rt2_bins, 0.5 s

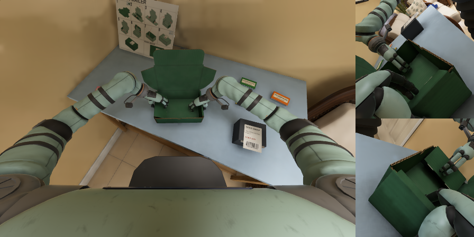R 449 -112 766, 0 -3 -100, -2 100 -3, 46, tips 12 10 104, 18 67 105, 3 70 105. L 445 97 806, 0 -5 -100, -1 100 -5, 42, tips 13 -15 104, 17 -69 105, 3 -71 105. Base. Head 0 57. Camera 127 0 1339, 42 0 -91, 0 -100 0

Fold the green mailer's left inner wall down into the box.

0 128 128 128 128 128 128 102 129 128 128 129 129 128 128 128 128 128 134 118 138 128 128 158 128 125 128 128 132 128 128 131 128 128 128 128 128 128
